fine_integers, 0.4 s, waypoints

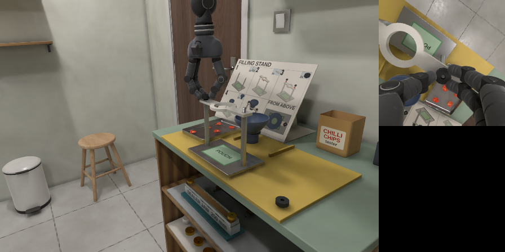R 909 -155 208, 1 0 -100, -15 99 0, 18, tips 0 -21 176, 15 20 178, -15 18 178. Base. Camera 232 -606 386, 74 58 -34, 60 -80 -5
90926,-15477,20773,-2353,31229,39,1750,0,-2111,17629,1517,1964,17783,-1517,1815,17770,0,0,0

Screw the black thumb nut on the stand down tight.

90619,-15347,20792,10054,29742,33,275,0,-1257,17316,1517,1384,17582,-1517,1248,17569,-3,13,1
